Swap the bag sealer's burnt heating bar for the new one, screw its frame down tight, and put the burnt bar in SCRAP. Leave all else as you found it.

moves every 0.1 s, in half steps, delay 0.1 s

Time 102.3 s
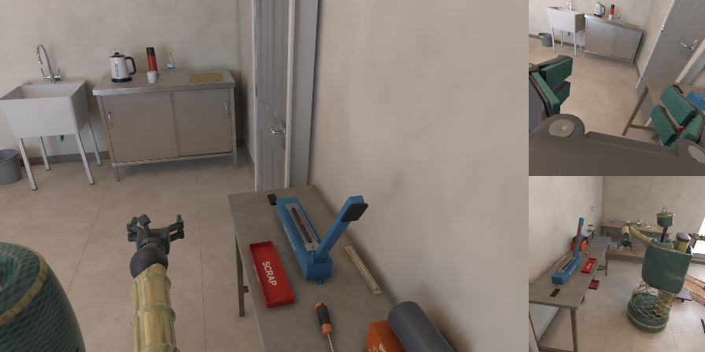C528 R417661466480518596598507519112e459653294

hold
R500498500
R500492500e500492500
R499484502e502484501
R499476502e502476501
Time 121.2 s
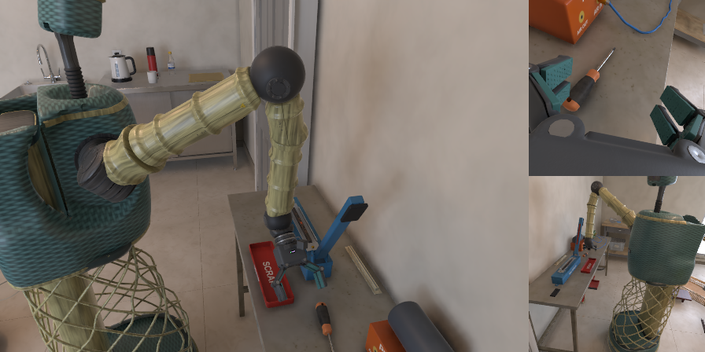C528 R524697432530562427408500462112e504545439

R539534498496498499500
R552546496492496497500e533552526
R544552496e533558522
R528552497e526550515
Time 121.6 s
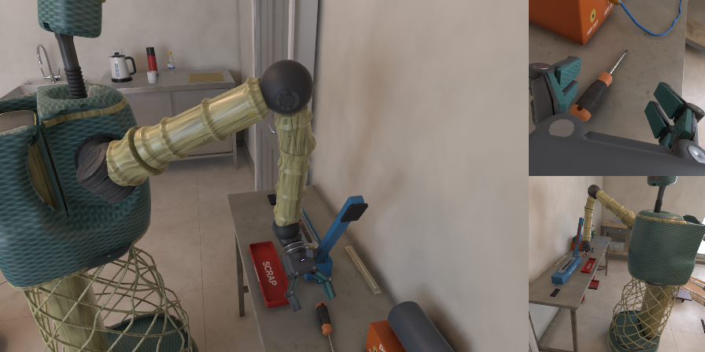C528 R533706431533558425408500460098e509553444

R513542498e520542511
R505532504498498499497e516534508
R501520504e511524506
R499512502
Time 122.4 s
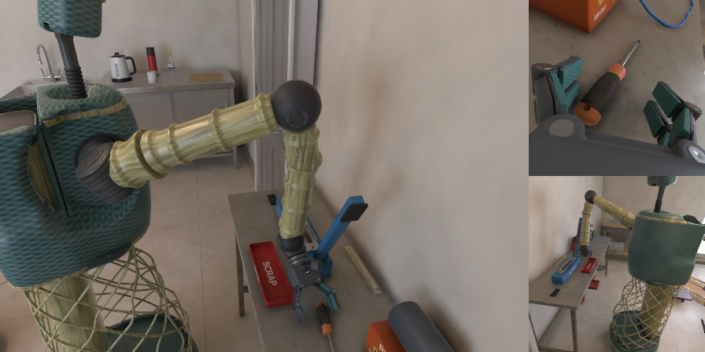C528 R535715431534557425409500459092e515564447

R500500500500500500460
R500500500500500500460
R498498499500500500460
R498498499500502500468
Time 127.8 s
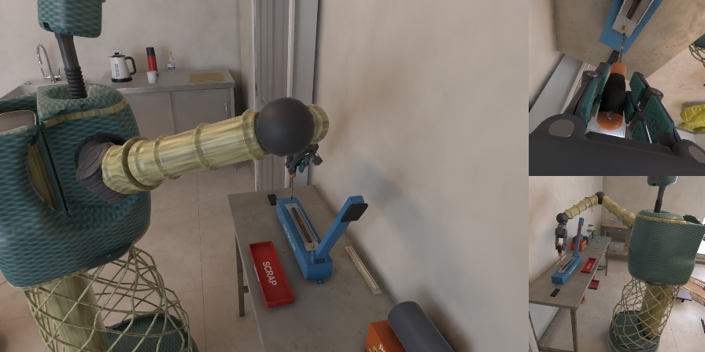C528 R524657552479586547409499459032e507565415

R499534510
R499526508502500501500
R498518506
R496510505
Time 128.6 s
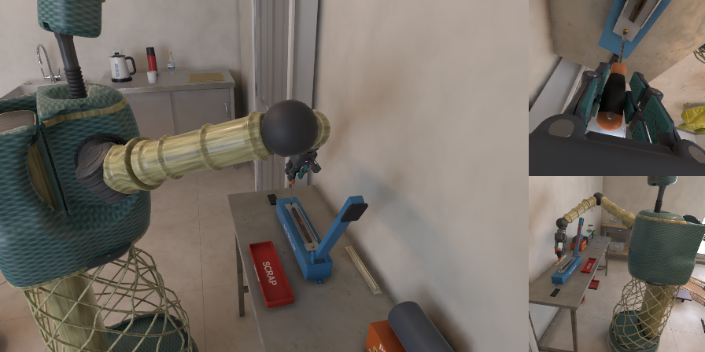C528 R524665555479585547409500459032e510568419

hold
hold
R497502501494498500500
R499502502487498496500
R500500500476500490500
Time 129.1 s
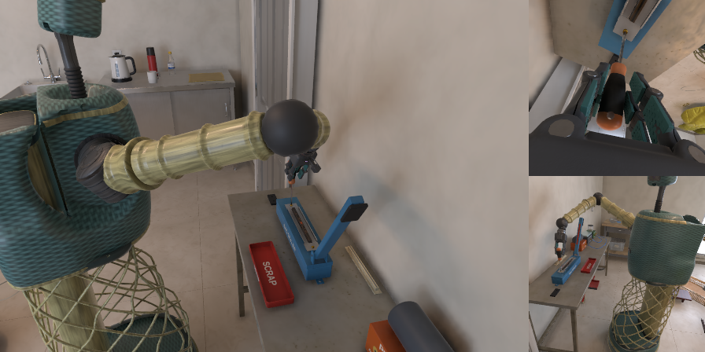C528 R524665555479586547409500459032e510567420

R501500498467502485500
R501498498464502482500e481420587
R503498499462500481500
R503500497462500481500
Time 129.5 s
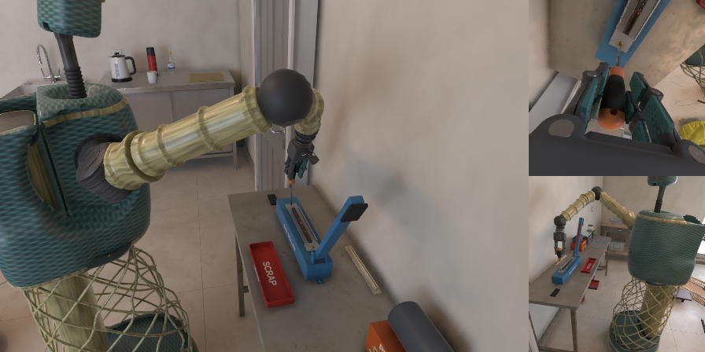C528 R524664555486595528409499459032e508554434

R501502498464500482500
R500504500472500484500
R502506501480500489500
R503508499489500494500
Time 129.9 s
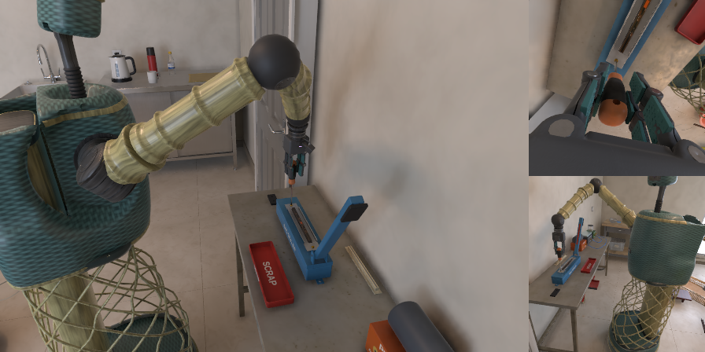C528 R524663555498600505409500459032e502540452

R503508499
hold
hold
R502506507497456497500e515522499
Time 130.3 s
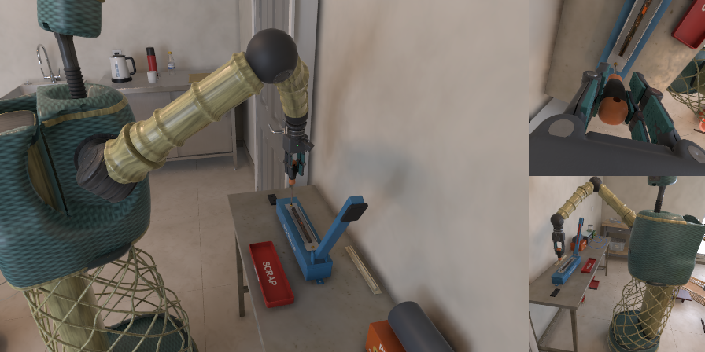C528 R524663555500600502409500459031e501539455

R504506512497412497500
R504506512498398499500
R505506510500398500500e529550478
R502506511502398501500e529552476
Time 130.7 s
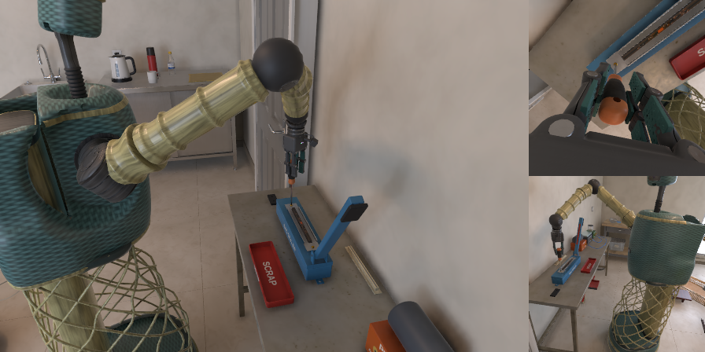C528 R525663557501600499441500419031e505544454

R501506511502396501500e525548481
R498506512502396501500e522544486
R496506511502396501500e521542488
R494504511501396503500e518538489
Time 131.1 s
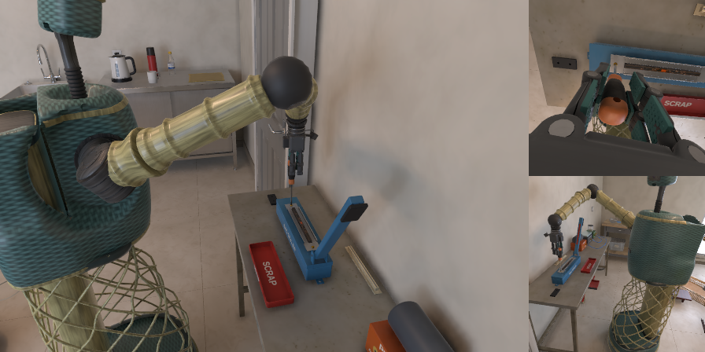C528 R525663559501600499515499401031e510553451

R492504510501404503500e516536491
R494504506501440503500e511526493
R497504503501478503500e506514496
R497504501
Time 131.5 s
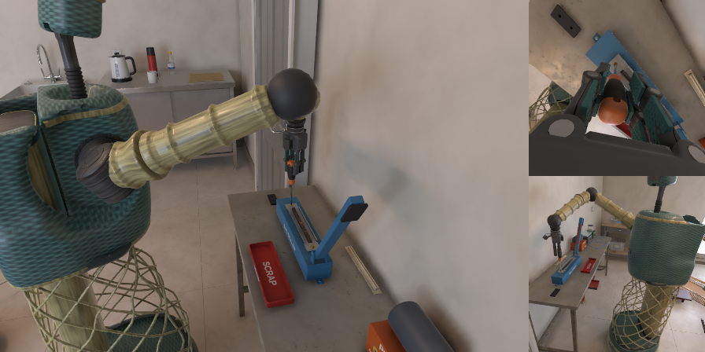C528 R525663561501600499572499430031e513559450

hold
R497502501
R500494500
R500486500501506503500
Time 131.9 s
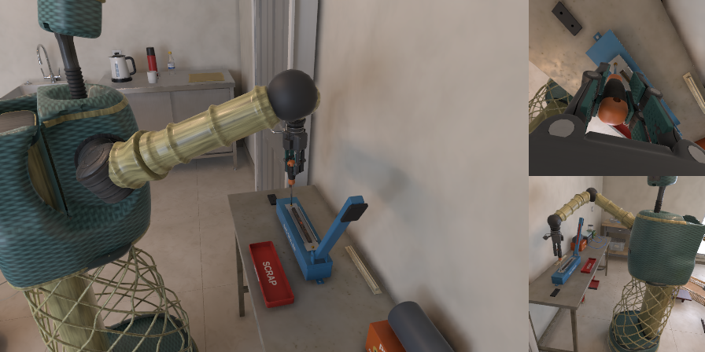C528 R525663561501600499573499432031e513559449

R501484496501544503500
R503490492502584501500e489474501
R504496489500600500500e487472502
R502498488499604502500e484466505
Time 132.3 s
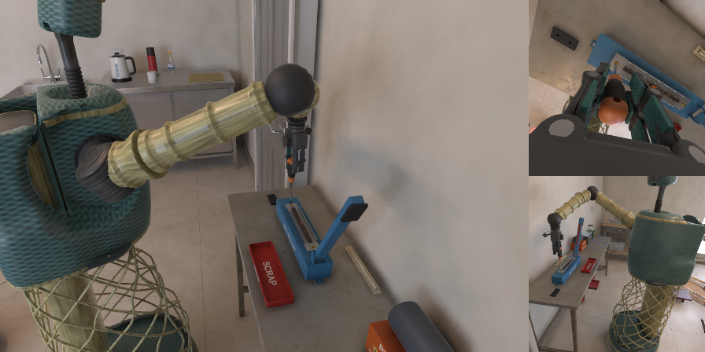C528 R525661559500600501538501407031e511556449

R499500489499604502500e480462508
R497498490500604500500e479460512
R493498489500604500500e477460513
R492498491500604500500e475456519
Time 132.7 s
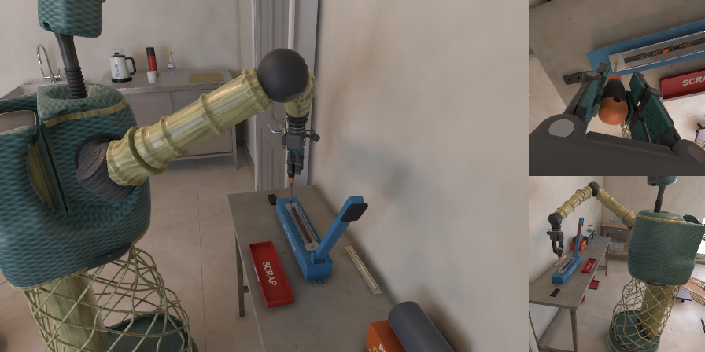C528 R525661557500600500460500408031e507548450

R492498493499604502500e473454525
R489498496499606502500e469452530
R488500498500608500500e465450535
R487498500500608500500e461448542
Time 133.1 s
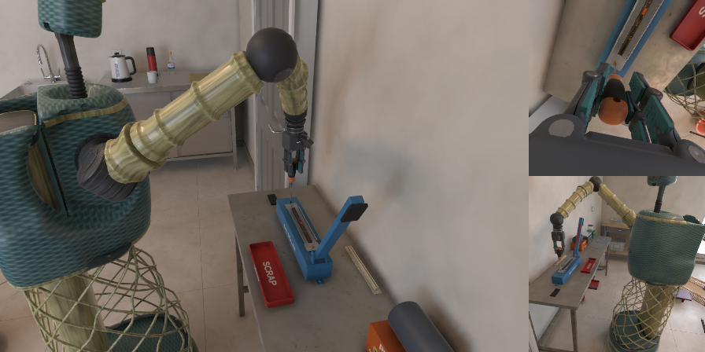C528 R523661555500600500406500466031e501538455

R487498500499610502500e459448547
R488498504501612503500e454448554
R489498507502612501500e449448563
R489498509500614500500e445452570
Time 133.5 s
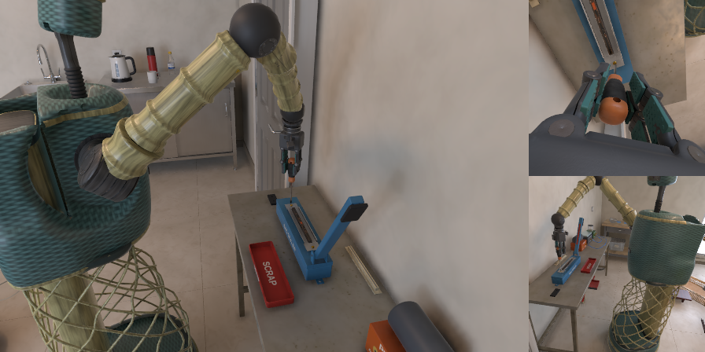C528 R521661556500600500412500548031e492527466

R490498511499614502500e443458574
R494498513499614502500e443462576
R498498512500614500500e442468578
R499500515500614500500
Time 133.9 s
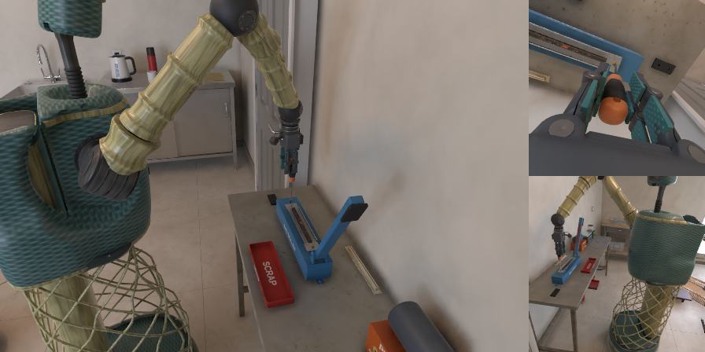C528 R519661558500600500481500598031e479517482

R502498513502614501500
R504498512502612501500
R505500510500604500500e451492570
R504500506500564500500e471498543
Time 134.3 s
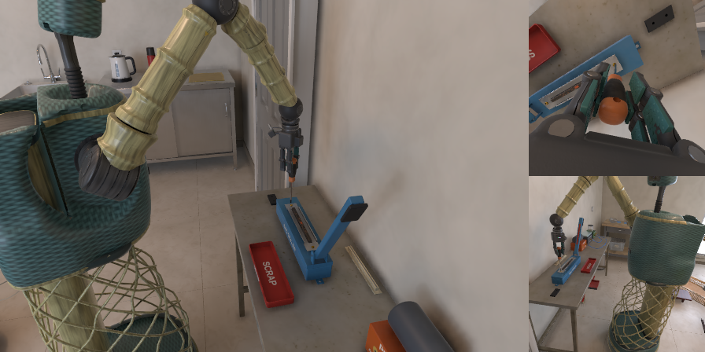C528 R520661561500600500563500578031e466512499

R502498501500522500500
hold
hold
R501504498
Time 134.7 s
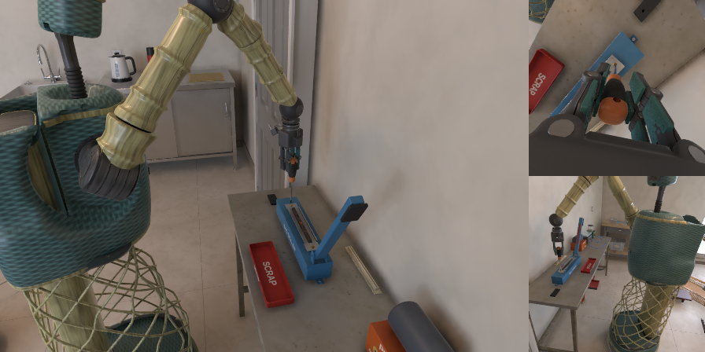C528 R520660561500600500577500564031e462512505

R503510499500500500500
R503514499
R501512498
hold
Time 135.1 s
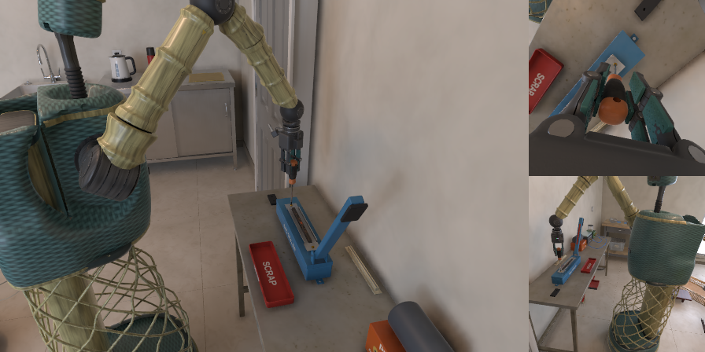C528 R521663561500600500577500564031e464513505

R498504499
hold
hold
R495504496500452500500
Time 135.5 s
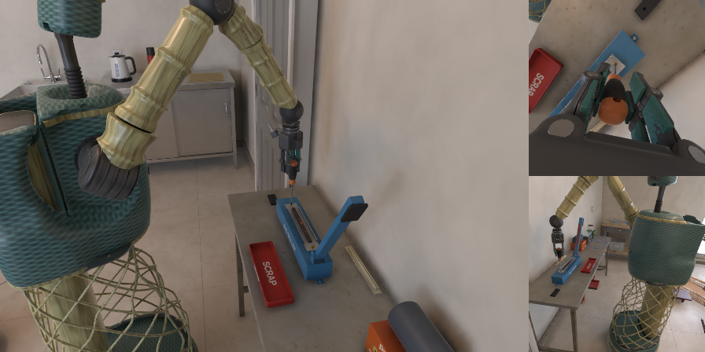C528 R521663560500600500577500564031e463513506

R489504494500402500500e550508434
R491504490500386500500e563514420
R493504489499384502500e567520413
R496504488499384502500e571528410
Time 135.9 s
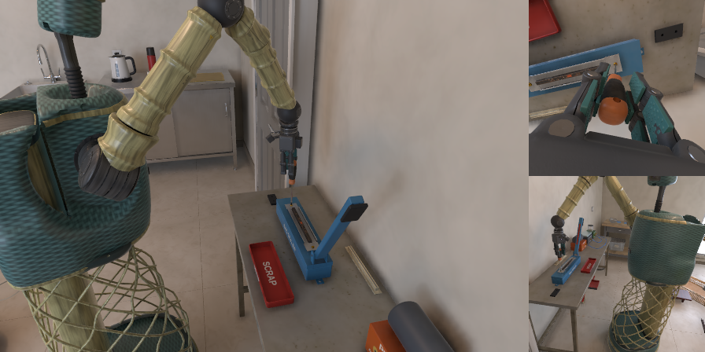C528 R519663559502600499519500598031e470514496

R498504487499384504500
R503502484501384504500
R505502485501384504500
R508504488499384502500e567558413
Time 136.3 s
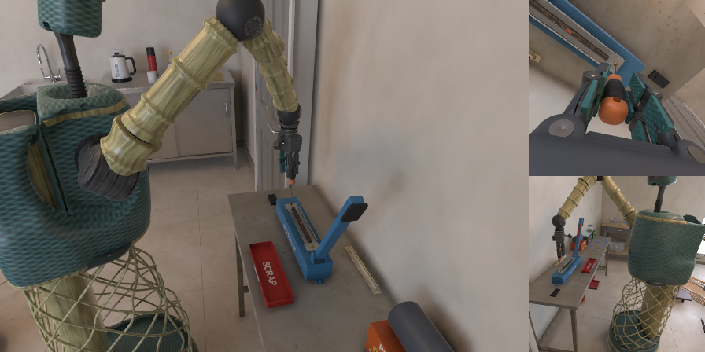C528 R520663556502600500436501577031e483519478

R510504491499384502500
R513504494499386502500
R514504496499388502500e551562441
R513504500499390502500e549564449
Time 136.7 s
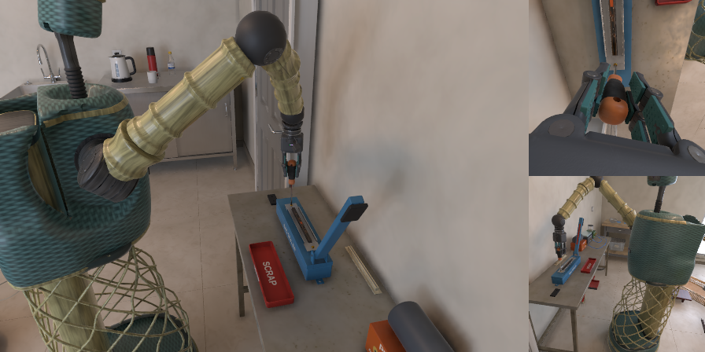C528 R522663555501600500400501501031e495530463

R511504504499390502500e544560458
R511504506500392500500e537558464
R510504508500394500500e533556471
R507504511500394500500e530552479
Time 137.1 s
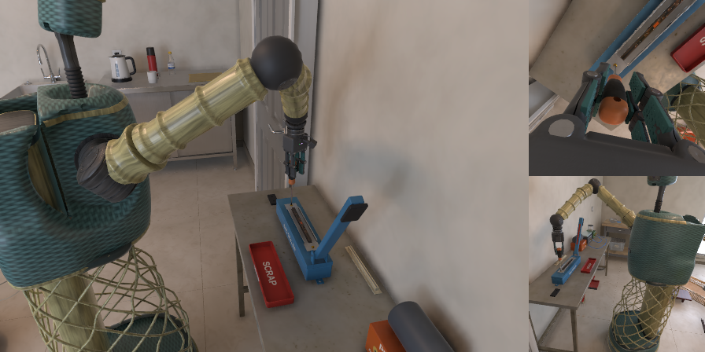C528 R525663556501600500431501427031e504542454

R504504512499394502500e527548484
R502504513499394502500e525546489
R500504513500394500500e523544489
R498504512502394501500e520540490
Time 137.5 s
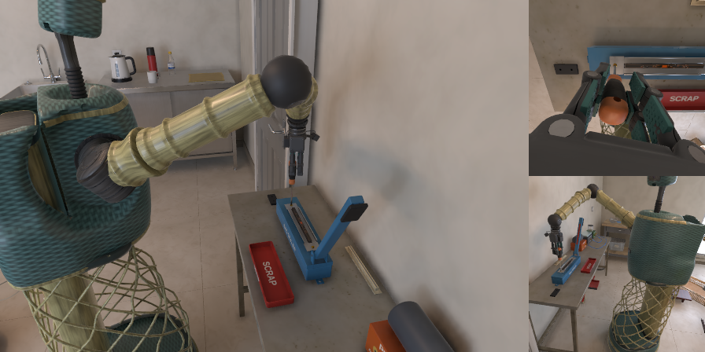C528 R526663558501600499505499400031e509552450

R496504511501396503500e518538491
R494504513499402502500e516536495
R495504509500438500500
hold
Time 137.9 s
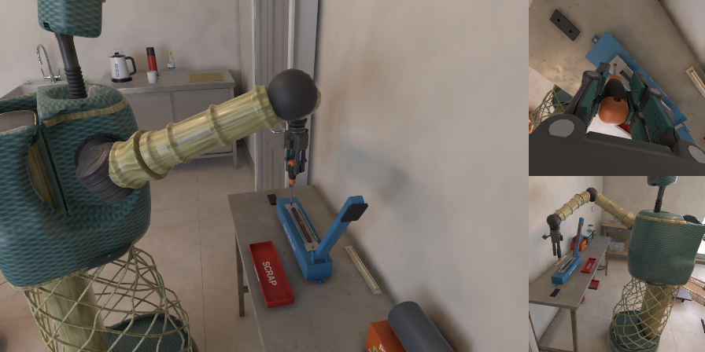C528 R525663561501600499570499429031e513559450

R498504499
hold
R499502502
R499494502
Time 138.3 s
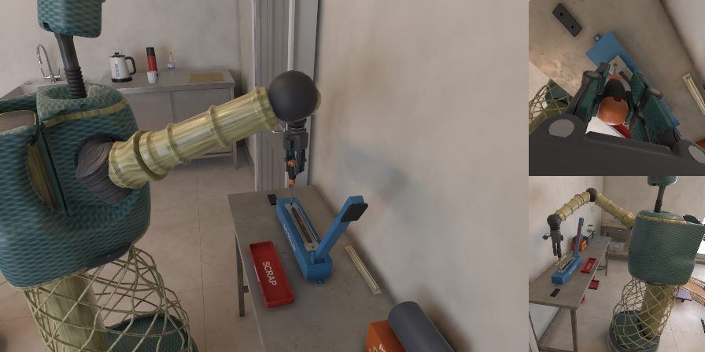C528 R525663561501600500573500432031e513560449

R500488500501506503500
R501486496501544503500
R503490491500584500500e487474500
R504494489500600500500e485470501
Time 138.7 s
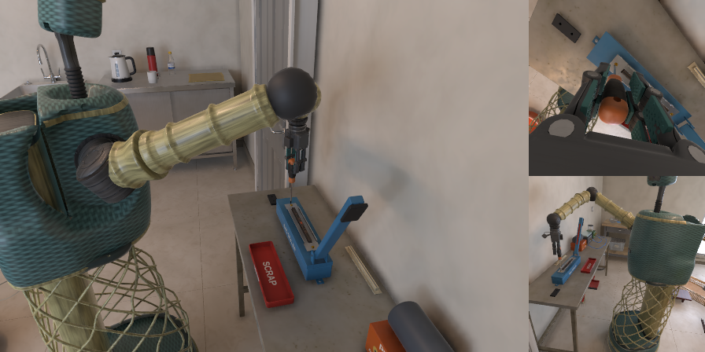C528 R526661560500600501555501416031e512558449

R501498485499604502500e482466502
R499498485499604502500e481462506
R496498486500604500500e480460508
R493498489500604500500e477458513
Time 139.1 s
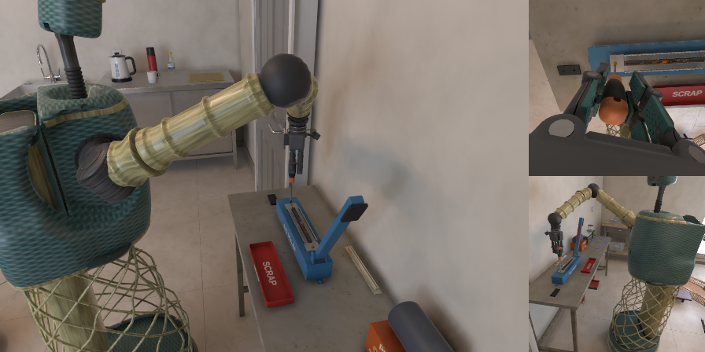C528 R526661557500600500479500402031e508551449

R490500492500604500500e475456517
R490498492499604502500
R487498494499606502500
R487498496500608500500e464450532
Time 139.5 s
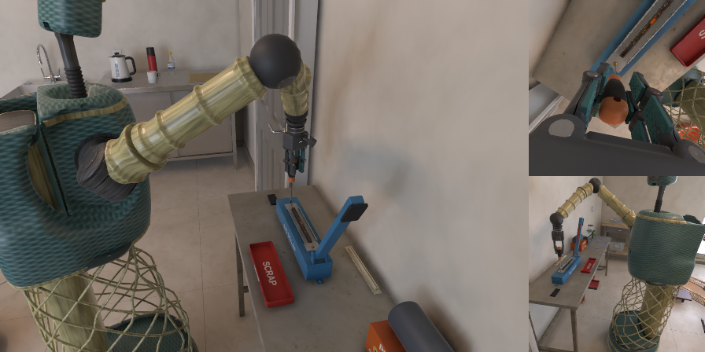C528 R524660555500600500415500447031e503541453

R485498499500608500500
R485498501501610503500
R485498506501612503500e456448555
R487498508499612502500e452450562
